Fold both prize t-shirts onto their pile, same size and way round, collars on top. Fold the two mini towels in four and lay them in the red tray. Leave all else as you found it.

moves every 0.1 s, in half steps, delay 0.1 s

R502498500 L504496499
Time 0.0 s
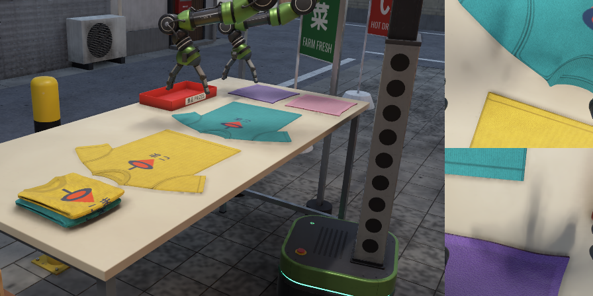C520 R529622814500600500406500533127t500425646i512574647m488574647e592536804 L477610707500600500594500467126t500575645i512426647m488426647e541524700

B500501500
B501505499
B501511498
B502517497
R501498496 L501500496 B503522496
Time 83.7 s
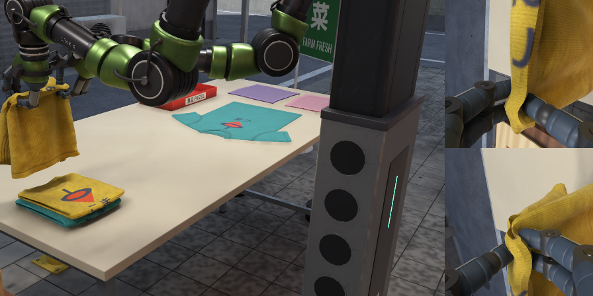C520 R407578565438573530561569461001t500491643i512508644m488509644e538548553 L389578538448573544562568460003t500509642i512490645m488489645e481548481

hold
hold
R504510499 L504508499
R504522499 L506520499
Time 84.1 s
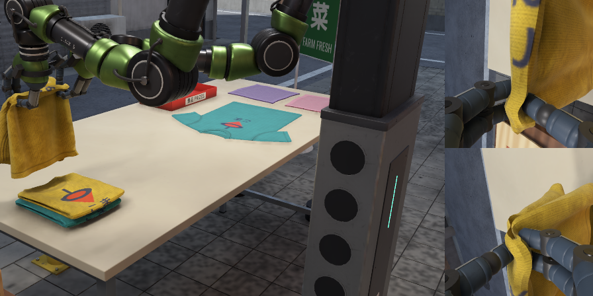C520 R407578565438573530561569461001t500491643i512508644m488509644e538548553 L389578538448573544562568460003t500509642i512490645m488489645e481548481

R504532499 L506532499
R504536501498500499500 L506536501
R506538499 L508540498
R508540498 L510542498500498502500
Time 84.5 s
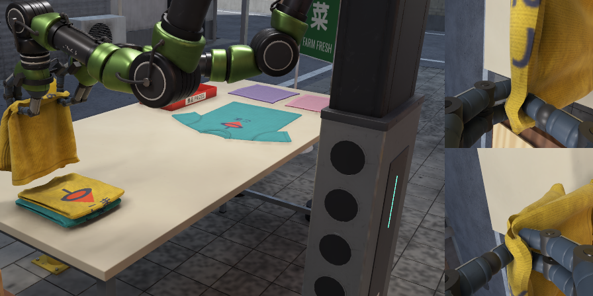C520 R407585565439573530562568460001t500491643i512508644m488509644e538547553 L389585538447573544562568460003t500509642i512490645m488489645e483548480

R513542495 L513542495
R517542492 L517542492
R522540489 L522538489500500500500
R525536486 L527536485
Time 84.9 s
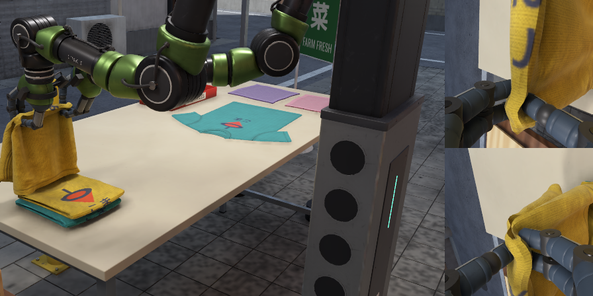C520 R409591564439573530562568460001t500491643i512508644m488509644e538548553 L391591537447573543562568461003t500509642i512490645m488489645e485549479

R529532483 L529532483
R531530482 L532530480
R533528482 L532528480
R533528482 L532526480
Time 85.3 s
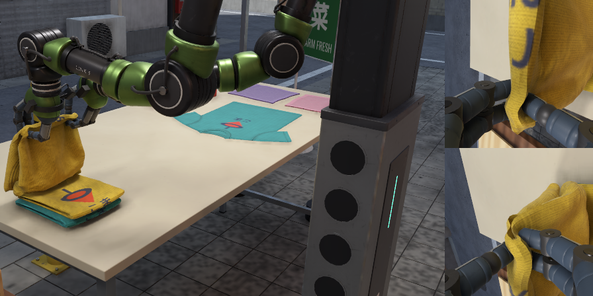C520 R413597561439573530562568460001t500491643i512508644m488509644e541548552 L396597534447573543562568461003t500509642i512490645m488489645e490551476

R533526482 L531524482
R531524482 L529524483
R529524483500500498500 L527522485
R525520486 L525520486498500499500
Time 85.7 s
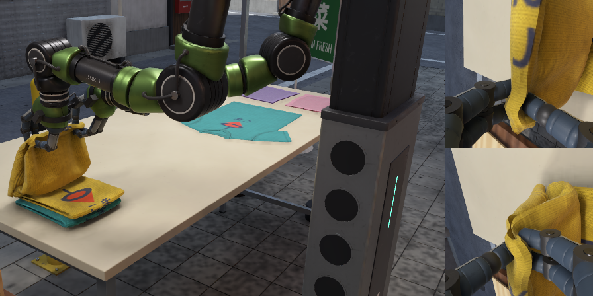C520 R419602558439574530562568460001t500491643i512508644m488509644e545550552 L401602531447573543562568461003t500509642i512490645m488489645e496552472

R518514490 L518512490
L511506495
hold
R502498501
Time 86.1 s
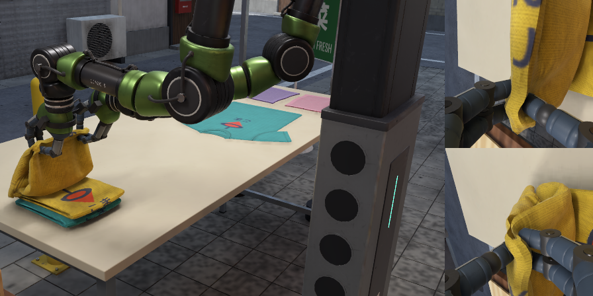C520 R421604556440574530562567460001t500491643i512508644m488509644e546550552 L403604529447574543562567460003t500509642i512490645m488489645e498552472

hold
hold
hold
hold
R504498499
L504498499
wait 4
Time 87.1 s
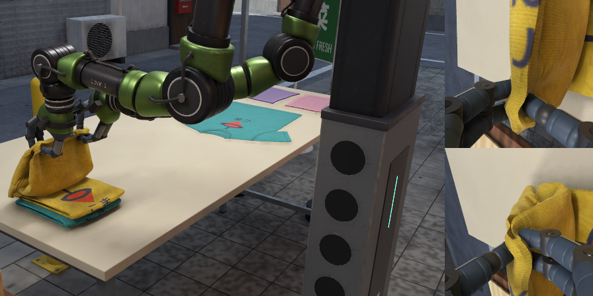C520 R421604557440574530562567460001t500491643i512508644m488509644e546550552 L403604529448574543562567460003t500509642i512490645m488489645e498552471

R509506496 L507504496
R517512492 L514512490
R522520489 L522520487
R525524486 L525524486500502500500
R527528485498500500500 L529526485
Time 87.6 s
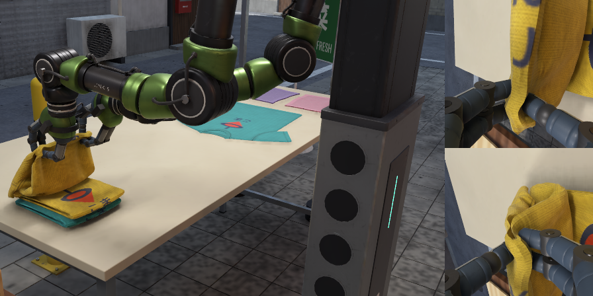C520 R423606555440574530562567460001t500491643i512508644m488509644e547550552 L405606528448574543562567460003t500509642i512490645m488489645e499553470

R531530482 L531530482500502498500
R533532482498500499500 L532532480500500498500
R535534482 L532534480
R534536480 L534536480500500498500
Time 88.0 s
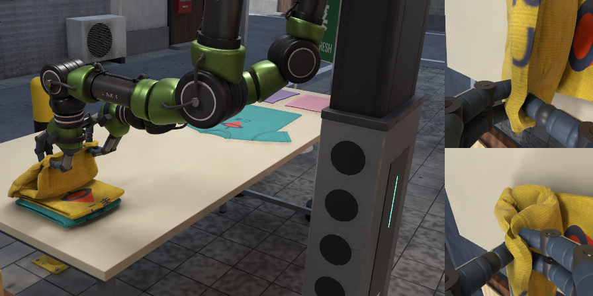C520 R428613552440575529563566459001t500491643i512508644m488509644e550551551 L411613524449574543563567460003t500509642i512490645m488489645e505553468

R534538480500500498500 L534538480
R534538480 L534540480498500499500
R534538480498500499500 L534540480498500499500
R532540480498500499500 L534540480
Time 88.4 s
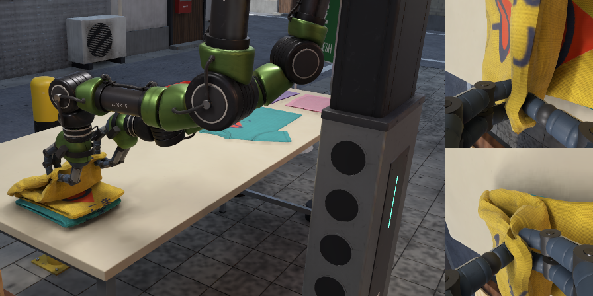C520 R434619548441575529563566459001t500491643i512508644m488509644e552551551 L416619521449575542563566459003t500509642i512490645m488489645e509553465

R533538482 L532538480
R531538482500500498500 L531536482500500498500
R529536483 L529534483
R527534483 L527532483
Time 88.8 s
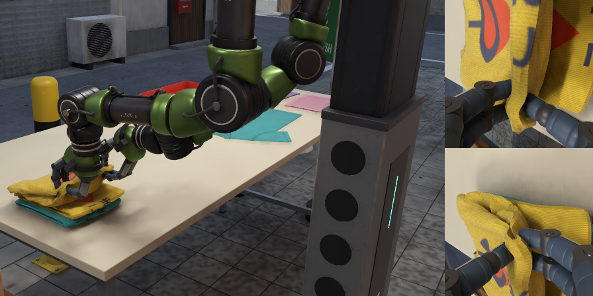C520 R438625546441576528564565459001t500491643i512508644m488509644e552551550 L420625518450576542564565459003t500509642i512490645m488489645e512553464

R525532484 L525532484
R522528487 L523528486
R520524489 L520524489
L515516492
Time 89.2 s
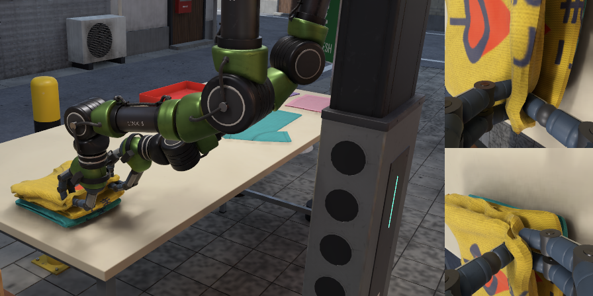C520 R442631543441576528564565459001t500491643i512508644m488509644e551551549 L424631516450576542564565459003t500509642i512490645m488489645e515553462

R510508498
hold
hold
hold
hold
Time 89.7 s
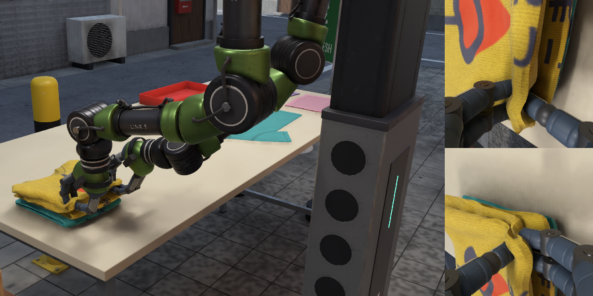C520 R443632542441576528564565459001t500491643i512508645m488509645e551551549 L425632515450576542564565459003t500509642i512490645m488489645e516553462

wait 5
R504498499t500513494i500490496m500489496 Lt500487494i500512495m500512495
R505498497t500505498i500498499m500497499 L504498499t500496498i500504498m500504498
Rt500491502i500510501m500509501 L505498497t500509502i500492501m500493501
R505498497t500491503i500509502m500508502 L507498496t500510503m500493502
R507496496t500482503i500518502m500517502 L507496496t500518502i500484501m500485501
Rt500492501i500513502m500510501 L507496496t500513503i500492501m500492501
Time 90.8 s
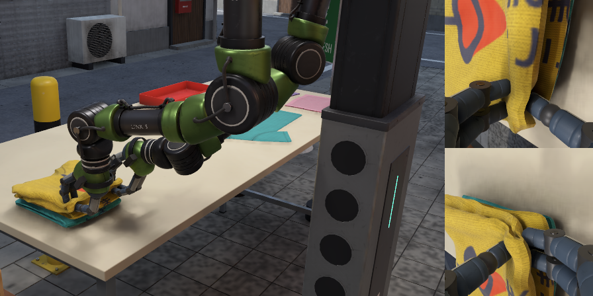C520 R444632542441576528564565459014t500483645i512513645m488515646e552551549 L426632514450576542564565459015t500515644i512483646m488483646e517553462

R509498496t500489500i500521501m500518500 L507498496t500521502i500489501m500489500
R509498496t500498500i500514501m500511500 L509498496t500517502i500497500m500497500
R511498493t500494500i500519501m500514500 L511498495t500521501i500494500m500494500
R512494491t500496500i500505500m500503500 L517498492t500519501
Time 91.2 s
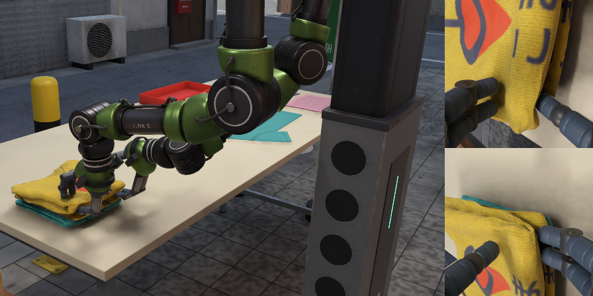C520 R445632541442576528564565459042t500473646i512531647m488531646e553551549 L427631514450576542564565459037t500527645i512473647m488473647e518553461

R520488487i500498500m500499500 L520492487t500508500i500497500
R529482483i500494500m500496500 L529482483t500495500
R538472479 L538472477t500491500
R541462474 L542460476t500492500
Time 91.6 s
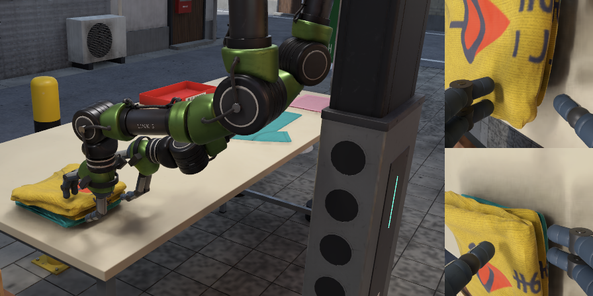C520 R448630539442576528564565459047t500469646i512532647m488532646e557552551 L430630512450576542564565459051t500538646i512470647m488470647e523552459

R542448476 L540446476
R538434477 L536434479
R532422480 L532422480
R529416483 L529416483
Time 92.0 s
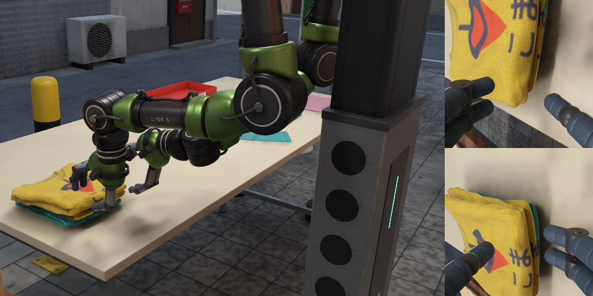C520 R454622535441576528564565459046t500469646i512531647m488531646e563553553 L436622508450576542564565459045t500532646i512470647m488470647e529550456

R523420486 L523420486
R518430490 L518430490
R513454493 L511454493
hold
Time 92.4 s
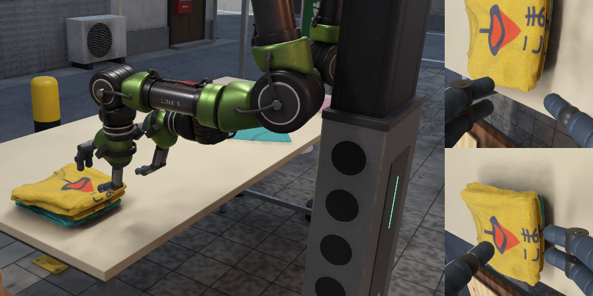C520 R458608533441576528564565459046t500469646i512531647m488531646e570553558 L441608505450576542564565459045t500532646i512470647m488470647e536548453

hold
R500498500 L502498500
hold
hold
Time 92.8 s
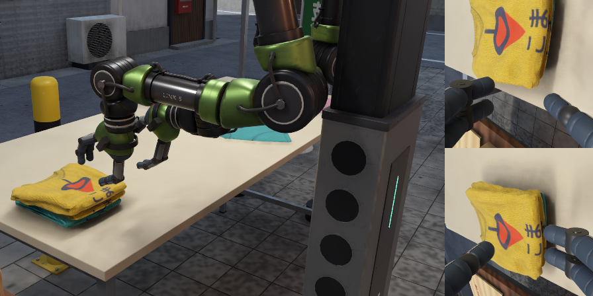C520 R459606532442576528564565459046t500469646i512531647m488531646e571553558 L441606505450576542564565459045t500532646i512470647m488470647e536548453

hold
hold
B501497500
B502492500
B503486501
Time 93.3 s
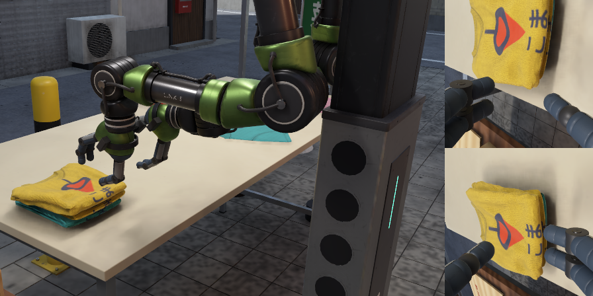C520 R459606533442576528564565459046t500469646i512531647m488531646e571553558 L441606505450576542564565459045t500532646i512470647m488470647e536548453

B505479501
B507473501
B509467501
B510463502
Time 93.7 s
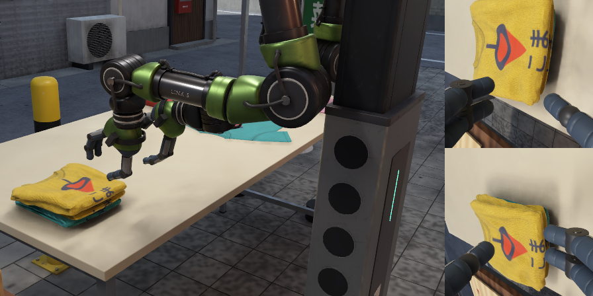C520 R462606541441576528564565459046t500469646i512531647m488531646e573553566 L444606514450576542564565459045t500532646i512470647m488470647e539548461

L500500502 B511457502
B512452502
B513448503
B514444503
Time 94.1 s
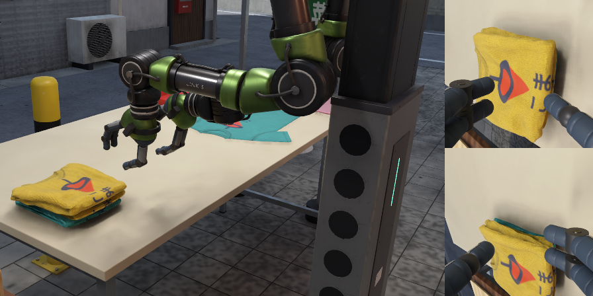C520 R468606559441576528564565459046t500469646i512531647m488531646e579553583 L450606531450576542565565460045t500532646i512470647m488470647e545548478

B515440503
B516436503
B517433503
B518430503
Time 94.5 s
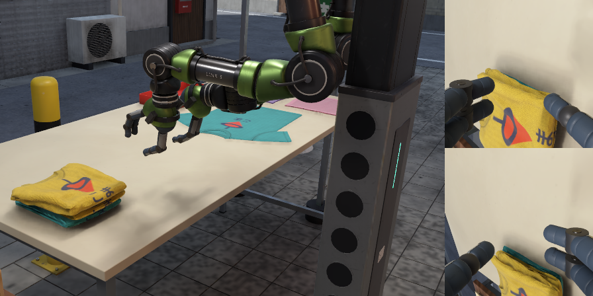C520 R476606582441576527565565460046t500469646i512531647m488531646e586553607 L459606555450576541565565460045t500532646i512470647m488470647e553548501

B519428503
B519427503
B519426503
B519425504
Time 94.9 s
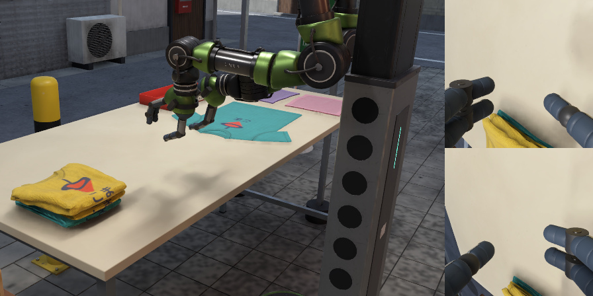C520 R485606611441576527565565460046t500469646i512531647m488531646e595553636 L468606583449576541565565461045t500532646i512470647m488470647e563548530

B519425504
B519425504
B519426503
B519427503
